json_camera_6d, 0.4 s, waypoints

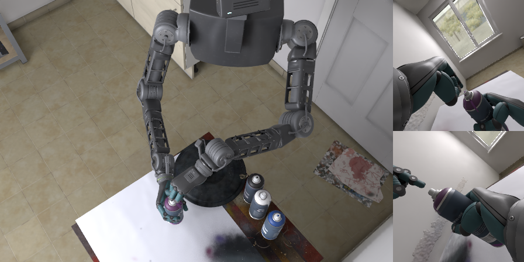R -59 295 1489, 73 59 -35, -68 64 -36, 29, tips 14 21 122, 21 70 123, 4 61 124, -13 67 121. L -78 222 1396, -38 70 60, 67 -24 70, 0, tips 21 -44 80, 18 -47 124, 6 -44 74, -10 -40 66. Camera 1599, -1 -49 -87
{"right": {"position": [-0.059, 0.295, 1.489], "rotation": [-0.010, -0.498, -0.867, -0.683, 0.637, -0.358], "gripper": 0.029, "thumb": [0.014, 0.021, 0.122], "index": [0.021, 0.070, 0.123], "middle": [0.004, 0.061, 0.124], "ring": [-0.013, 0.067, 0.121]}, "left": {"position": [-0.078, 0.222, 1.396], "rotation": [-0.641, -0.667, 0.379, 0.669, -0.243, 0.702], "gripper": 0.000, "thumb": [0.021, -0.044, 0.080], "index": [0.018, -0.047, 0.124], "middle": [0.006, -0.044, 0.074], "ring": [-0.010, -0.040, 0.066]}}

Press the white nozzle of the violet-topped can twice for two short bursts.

{"right": {"position": [-0.060, 0.295, 1.489], "rotation": [-0.012, -0.491, -0.871, -0.682, 0.641, -0.352], "gripper": 0.014, "thumb": [0.017, 0.057, 0.110], "index": [0.020, 0.050, 0.118], "middle": [0.004, 0.051, 0.120], "ring": [-0.013, 0.063, 0.120]}, "left": {"position": [-0.076, 0.239, 1.426], "rotation": [-0.646, -0.667, 0.371, 0.663, -0.248, 0.707], "gripper": 0.000, "thumb": [0.021, -0.044, 0.080], "index": [0.017, -0.048, 0.124], "middle": [0.006, -0.043, 0.075], "ring": [-0.010, -0.040, 0.067]}}
